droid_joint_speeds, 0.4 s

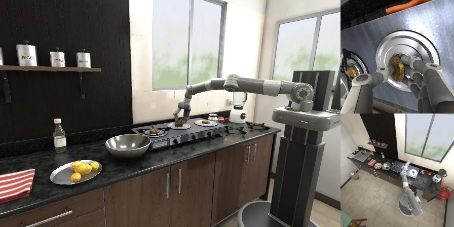R joints 49 80 -60 47 58 87 69, 426 -715 960, 36 -6 -93, -92 16 -37, 21, tips 0 -21 174, 30 18 177, 0 24 179, -30 19 177. Torso joints 861. Base. Camera 1310 498 1346, -53 -82 -21, -84 54 1

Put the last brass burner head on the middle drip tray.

[0.00, 0.04, -0.06, -0.12, -0.11, 0.06, 0.12, 0.75, 0.000, -0.028, 0.004, 0.000, 0.019, 0.003, 0.000, 0.016, -0.001, 0.000, 0.020, 0.001, 0.000, 0.000, 0.000, 0.000]
